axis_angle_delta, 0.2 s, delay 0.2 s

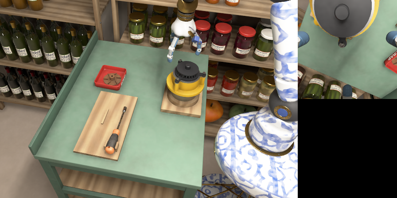R 403 -286 230, 1 -4 -100, 100 5 1, 123, tips 0 -69 147, 60 35 147, -61 35 147. Base. Camera 386 595 879, 10 -67 -73, -98 -18 3

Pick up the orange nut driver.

position: 4.0 6.4 1.8; rotation: -0.49 0.11 0.86 20.0; gripper: 9.5; thumb: 0.0 1.0 -0.1; index: -1.7 -0.9 -0.1; middle: 1.6 -0.9 -0.1
base: 0.0 0.0 0.0
